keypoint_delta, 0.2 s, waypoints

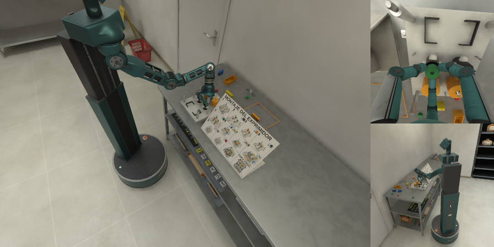R 180 906 904, 0 100 0, -7 0 100, 29, tips 0 -23 152, 20 12 152, -20 12 152. Base. Camera 1005, 3 79 61, 100 -3 0

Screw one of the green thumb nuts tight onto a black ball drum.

R499494502502499489498499510t500493500i506503500m494504500 B500500500
